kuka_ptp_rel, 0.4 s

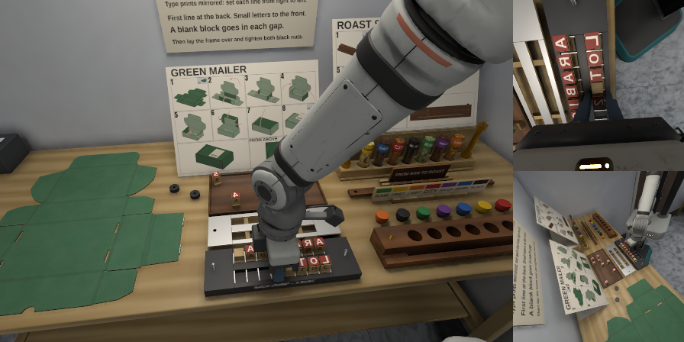R joints -7 17 132 0 31 -49, 431 46 40, 0 0 -100, -83 55 0, 27. Torso joints 419. Base. Camera 226 261 521, 60 -49 -63, -64 -77 -1

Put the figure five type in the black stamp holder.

PTP_REL {A1 0.73, A2 -2.30, A3 -3.50, A4 0.03, A5 5.81, A6 -1.28}
